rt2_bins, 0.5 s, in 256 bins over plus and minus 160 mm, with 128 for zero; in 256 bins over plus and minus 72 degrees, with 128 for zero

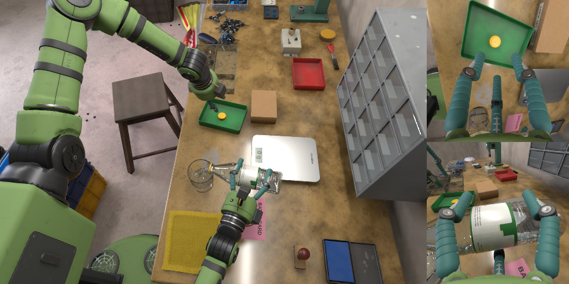R 462 346 834, 31 95 0, 82 -27 50, 80. L 329 594 828, 19 28 -94, 79 53 32, 46. Camera 414 13 1507, -10 52 -85, 99 10 -5

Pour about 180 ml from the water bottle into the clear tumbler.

0 127 128 130 128 127 128 65 128 128 128 128 128 128 140
